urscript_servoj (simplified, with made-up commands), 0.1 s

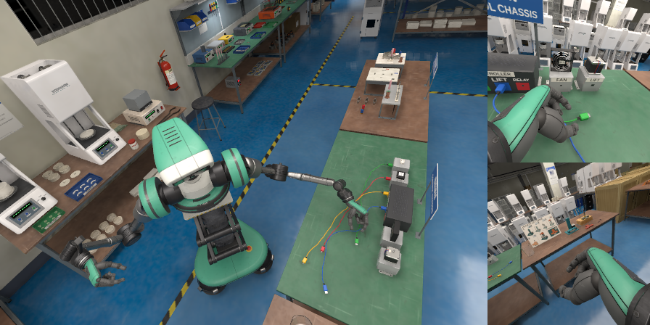R joints 4 40 63 122 103 -99 32, 360 -381 285, 8 79 -61, 100 -9 1, 18, tips 15 24 124, 15 70 125, 6 43 74, -10 40 66, -21 39 60. L joints -2 45 44 78 78 -52 16, 469 648 44, 54 -46 -71, -64 -76 0, 18, tips 15 -24 124, 15 -70 125, 6 -43 74, -10 -40 66, -21 -39 60. Torso joints 152. Base. Camera 945 101 1170, -72 13 -68, 33 93 -18
right: servoj([0.0709, 0.7010, 1.0935, 2.1224, 1.7987, -1.7361, 0.5548])
right: rq_move(207)
right: set_thumb([0.015, 0.024, 0.124])
right: set_index([0.015, 0.070, 0.125])
right: set_middle([0.006, 0.043, 0.074])
right: set_ring([-0.010, 0.040, 0.066])
right: set_little([-0.021, 0.039, 0.060])
left: servoj([-0.0389, 0.7833, 0.7686, 1.3691, 1.3576, -0.8994, 0.2849])
left: rq_move(208)
left: set_thumb([0.015, -0.024, 0.124])
left: set_index([0.015, -0.070, 0.125])
left: set_middle([0.006, -0.043, 0.074])
left: set_ring([-0.010, -0.040, 0.066])
left: set_little([-0.021, -0.039, 0.060])
set_torso([0.152])
set_base([0.000, 0.000, 0.0000])

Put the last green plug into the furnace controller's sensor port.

left: servoj([-0.0180, 0.7777, 0.7276, 1.3781, 1.3313, -0.8742, 0.3132])
left: rq_move(207)
set_base([0.000, 0.000, -0.0003])
